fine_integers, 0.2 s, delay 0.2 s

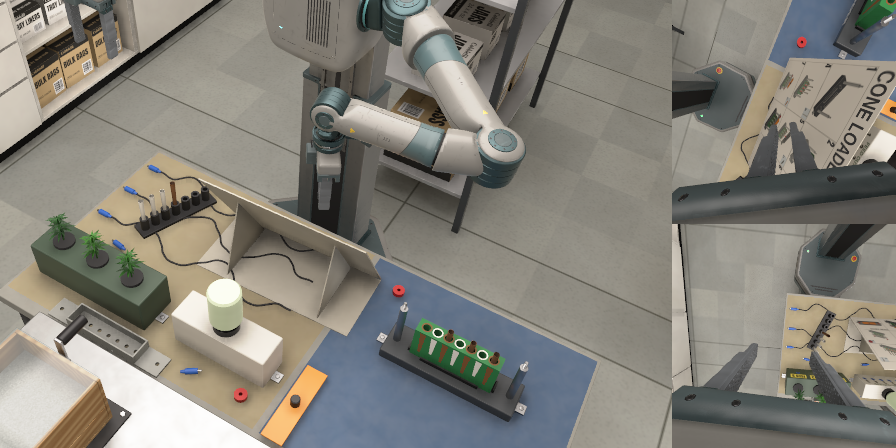R 495 -323 439, 0 0 -100, 0 100 0, 90. L 432 269 244, 0 1 -100, 81 59 1, 21. Base. Camera 1415 825 1414, -59 -31 -74, -54 84 7
49483,-32311,43868,-9,-31382,36,9000,43237,26864,24365,14222,28004,119,2067,0,0,0

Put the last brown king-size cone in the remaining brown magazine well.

49482,-32353,43856,-7,-31383,4,9000,43433,14691,22952,12168,28946,-84,2067,-5,-10,1
